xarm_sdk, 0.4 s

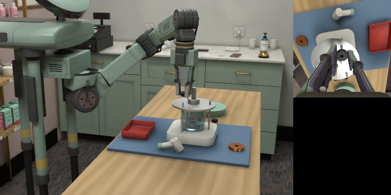R 651 -89 203, 0 0 -100, -98 18 0, 23. Base. Camera 879 -1408 564, -25 93 -28, 96 26 0
arm.set_servo_cartesian([651.3, -89.3, 202.7, 179.9, 0.1, -100.3])
arm.set_gripper_position(165)
base.move(0.0, 0.0, 0.0)

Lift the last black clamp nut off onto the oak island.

arm.set_servo_cartesian([639.8, -25.8, 237.8, 179.8, 0.3, -138.8])
arm.set_gripper_position(109)
